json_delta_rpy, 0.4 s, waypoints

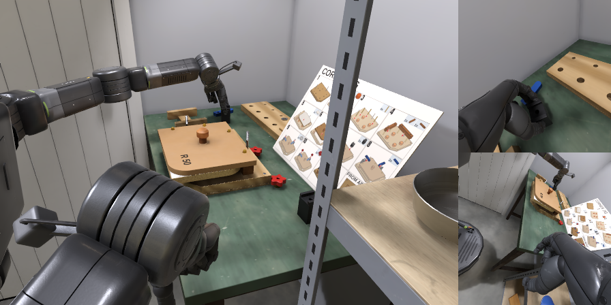R 362 -247 144, 0 0 -100, 34 94 0, 35, tips 15 12 124, 15 81 125, 6 43 75, -10 40 67, -21 39 59. L 673 599 53, 26 -6 -96, -24 -97 0, 34, tips 15 -20 124, 24 -69 126, 6 -69 125, -10 -40 62, -21 -40 56. Base. Camera 342 -542 492, 26 84 -47, 96 -29 1

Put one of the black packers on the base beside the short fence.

{"right": {"position": {"x": -0.1, "y": 0.0, "z": 0.1}, "rotation": {"roll": 0.1, "pitch": 0.0, "yaw": 0.0}, "thumb": {"thumb_x": 0.1, "thumb_y": 0.0, "thumb_z": 0.0}, "middle": {"middle_x": 0.0, "middle_y": 0.0, "middle_z": 0.1}, "ring": {"ring_x": -0.1, "ring_y": 0.4, "ring_z": -0.2}, "little": {"little_x": 0.6, "little_y": -0.7, "little_z": 0.1}}, "left": {"position": {"x": -0.5, "y": 0.4, "z": 5.5}, "rotation": {"roll": 0.0, "pitch": 0.0, "yaw": -0.2}, "grip": 0.20, "thumb": {"thumb_x": 3.1, "thumb_y": -26.5, "thumb_z": -7.5}, "index": {"index_x": -1.9, "index_y": 15.1, "index_z": -4.0}, "middle": {"middle_x": -0.4, "middle_y": 11.9, "middle_z": -4.0}, "ring": {"ring_x": 0.1, "ring_y": -0.9, "ring_z": -4.7}, "little": {"little_x": -0.3, "little_y": -1.0, "little_z": -3.2}}}
